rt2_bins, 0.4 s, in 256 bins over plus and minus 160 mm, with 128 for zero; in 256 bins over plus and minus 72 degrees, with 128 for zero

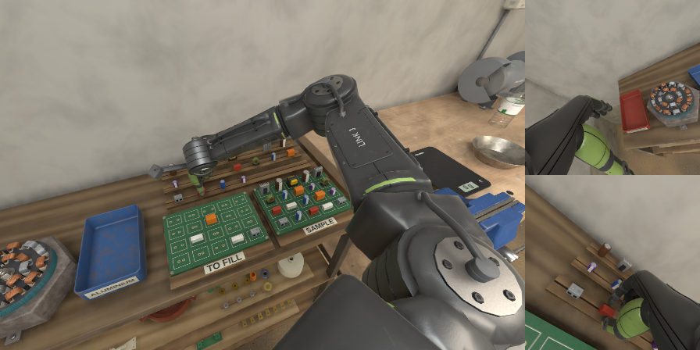R 580 -236 25, 0 0 -100, 95 -32 0, 11, tips 15 29 125, 15 65 126, 6 44 74, -10 40 66, -21 39 60. L 462 372 329, 0 0 -100, -100 0 0, 96, tips 15 12 123, 21 -106 124, 4 -106 125, -13 -107 122, -28 -104 102. Base. Head -42 43. Camera 85 -54 543, 54 -48 -69, -66 -75 0

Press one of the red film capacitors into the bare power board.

0 127 128 124 128 128 128 255 128 133 128 129 120 128 128 128 128 128 128 128 128 128 128 128 128 128 128 128 128 0 128 128 128 128 128 128 128 128 128 128 128 128 128 128 128 128 128 128 128 128
